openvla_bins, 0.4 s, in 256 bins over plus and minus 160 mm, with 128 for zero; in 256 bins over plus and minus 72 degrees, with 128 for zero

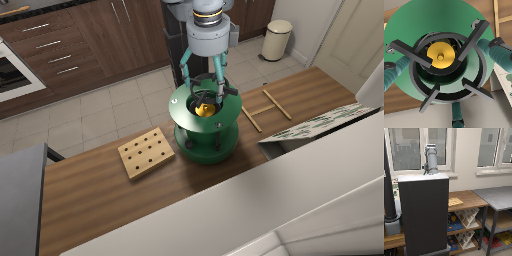R 55 -129 583, 10 57 82, 64 -66 39, 119. Base. Camera 687, -9 -57 -82

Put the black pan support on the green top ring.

119 145 143 128 125 125 229 128 128 128
